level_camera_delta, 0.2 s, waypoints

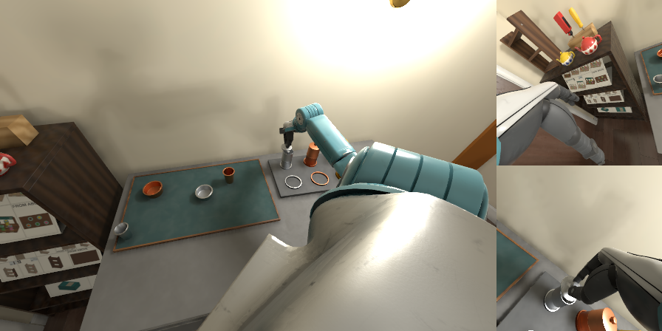R 167 524 656, 0 100 0, -14 0 99, 2, tips 16 34 124, 16 58 125, 7 45 63. L -538 316 15, 0 100 0, 79 0 -62, 96, tips 15 12 123, 21 -106 124, 4 -106 125. Base. Head -52 45. Camera 1486, 0 71 71, 100 0 0

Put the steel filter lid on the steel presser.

R513510509500501500498t502513496i502488495m500500500 L500500500 B500500500 E504499
